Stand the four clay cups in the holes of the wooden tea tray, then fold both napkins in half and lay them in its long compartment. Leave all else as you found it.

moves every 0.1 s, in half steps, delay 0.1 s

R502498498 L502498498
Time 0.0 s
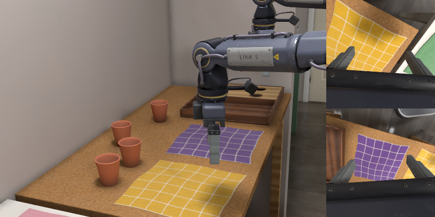C518 R573574557500600500494500400110e643520522 L524600469500600500494500400110e580533415

R502494498 L502494498
R502482498e500484500 L502482498e500484500
R502464498e500466500 L502466498e500466500
R502450498e500456500 L502452498e500456500
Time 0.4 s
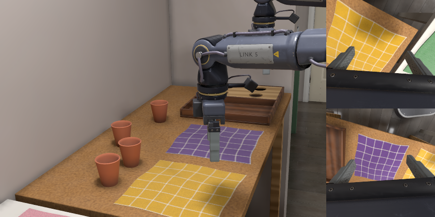C518 R573572557500600500494500400110e643519522 L524597469500600500494500400110e580532415

R502446498e498456500 L502446496e500456500
R500448498e498458500 L500448498e500458500
R502454496e498458502 L500454498e500458500
R502460496e500458500 L502460498e498460500
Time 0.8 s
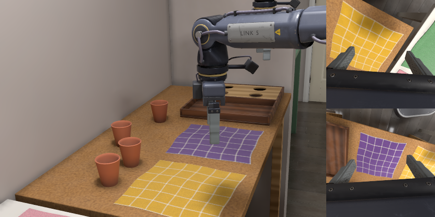C518 R573561557500600500494500400110e643510522 L524587469500600500494500400110e581522415

R502456498e500458500 L502456498e500458500
R502458498e500458500 L502458498e500458500
R502468498e500458500 L502468498e498460500
R502482496e500470500 L502482498e498472500
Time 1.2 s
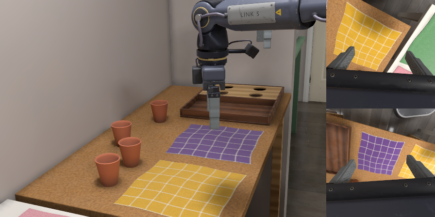C518 R573552557500600500494500400110e643501522 L524578469500600500494500400110e581513415

hold
R502498498
hold
hold
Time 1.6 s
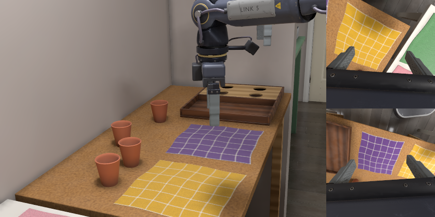C518 R573551557500600500494500400110e643497522 L524577469500600500494500400110e580510415

hold
B504496496
B512488487
B521479476
B530469465
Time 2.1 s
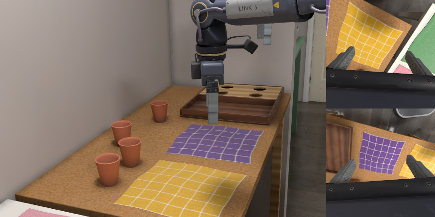C518 R573551559500600500492500400110e642497525 L523577472500600500492500400110e578510418

B536462458
B541457452
B543454449
L502498498 B543454449
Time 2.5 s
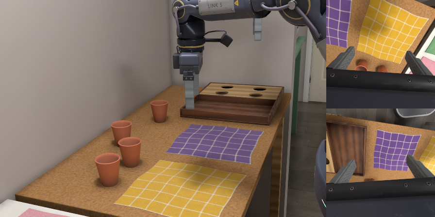C518 R574551584500600500480500402110e639497541 L513577504500600500480500402110e562510443

B541457453
B537461457
B531468464
B522478475
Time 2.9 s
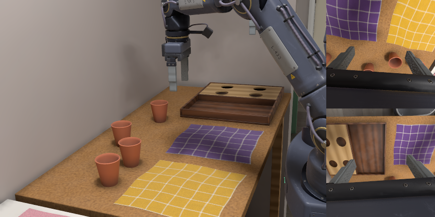C518 R578551613500600500467500406110e637497561 L507577543500600500467500406110e547510475

B513487485
hold
hold
hold
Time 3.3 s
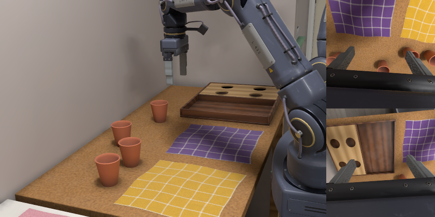C518 R581551623500600500462500408110e637497567 L506577556500600500462500408110e543510486

hold
hold
hold
hold
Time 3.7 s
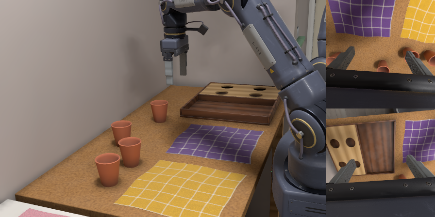C518 R581551623500600500462500407110e637497568 L506577556500600500462500408110e542510487

R482508479500498502484 L503498482
R459520459500494504500 L506500466
R438528437502490506500 L510498451500498500500
R431532429501490508500 L512498443
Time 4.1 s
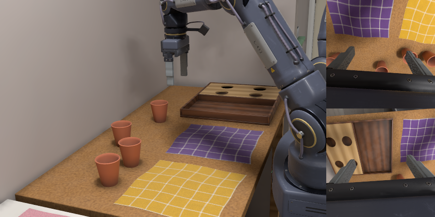C518 R577554619499600499464499407110e637497568 L507577553500600500462500407110e543508484

R424534422501488510500 L512498441500498500500
R423534424499488510500 L512498441500498500500
R422536422499488510500 L512498441500498500500
R424538422499490510500 L513498439500498500500
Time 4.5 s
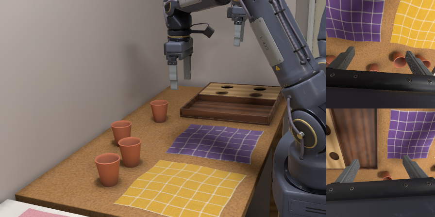C518 R561561604493600500472498404094e636498570 L509577541500600500464500407110e546503473

R422536422501490510500 L513498439500498500500
R423536424501488510500 L513498439500498500500
R422536422501488510500 L512498441500498500500
R423536424499488508500 L512498441
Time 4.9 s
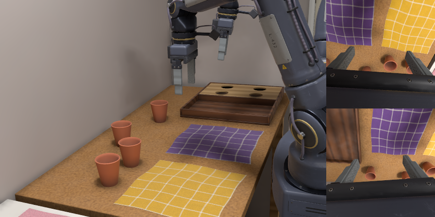C518 R544569588486599500480497402094e628498575 L512577528500600500465500406110e550499462

R423536426499488510500 L512498441500498500500
R421536424501488510500 L513498439500496500500
R422536422501488510500 L515498439
R423536424499488510500 L514500441
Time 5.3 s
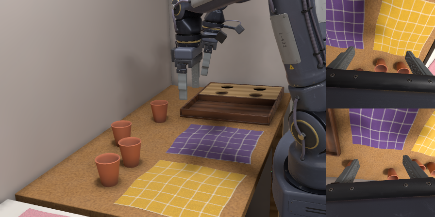C518 R527578572481598499489497401094e614500579 L514577516500600501467500406110e554497451

R422536422499488510500 L514500441498498500500
R421536424501488510500 L512498441
R423534426501488510500 L512498441500498498500
R423536426499488510500 L512498441500498498500
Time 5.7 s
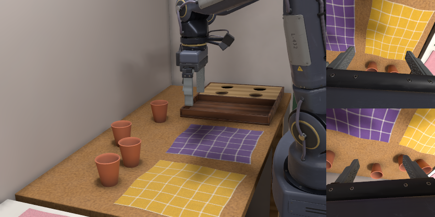C518 R511585555475597497498496400094e596503579 L517577503500600500468500405110e560496441

R423536426499490510500 L512498441500498500500
R423536426501490510500 L514498441500498500500
R423536426501488510500 L514500441500498500500
R423536426501488510500e420542466 L514500443498498500500
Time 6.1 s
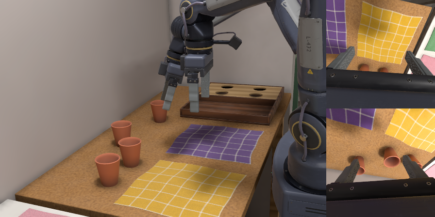C518 R494594539469595495506497400094e578509574 L519577491500600501469501405110e566497431

R423534428501488510500 L512498443498498500500
R421536428501488510500 L512498443500496500500
R421536426501488510500 L514498441
R423534428501490510500 L514498443
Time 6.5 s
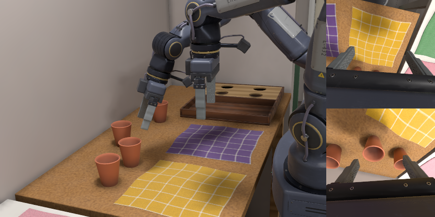C518 R477602523464593492516498401094e561519565 L521577478500600501471501404110e574499423

R423536428499490510500 L514498443498498500500
R425534432499490510500 L514500445
R438526445501490510500 L511500455
R457518461501492508500 L508498469
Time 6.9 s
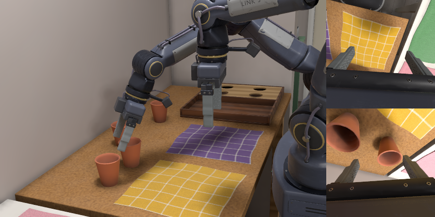C518 R461610507459591489523499403094e548532552 L524577466500600500472501404110e582502415

R477508480 L507498484
L504498496500498500500
hold
hold
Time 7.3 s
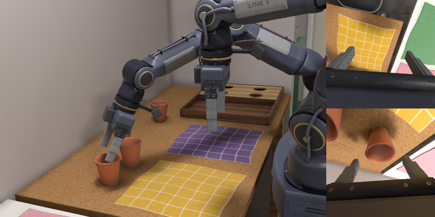C518 R455612501457589488527500404094e545538547 L525577461500600500473500404110e585503413

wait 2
L504498502
R504496502
L504498502
L504498502
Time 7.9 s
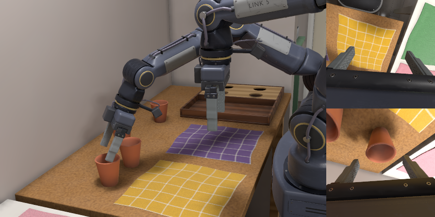C518 R455612501456589488527500404094e545537547 L525577461500600500473501404110e585503413

R502498502
hold
R506506500
R510520501
R506532500
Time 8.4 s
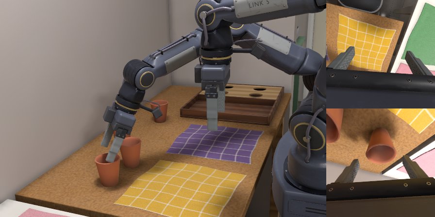C518 R455613502456589488527500404094e545537547 L525577462500600500473501404110e585503413

R494538498498500500500
R486538497
R484534497
R490522497
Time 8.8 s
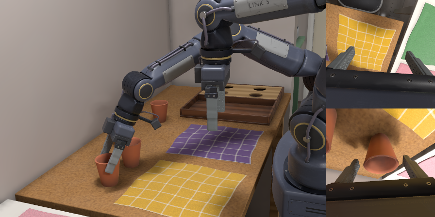C518 R453622501457589488527500404094e543542546 L525577462500600500473501404110e585503413

hold
hold
R504498502500500500464
hold
hold
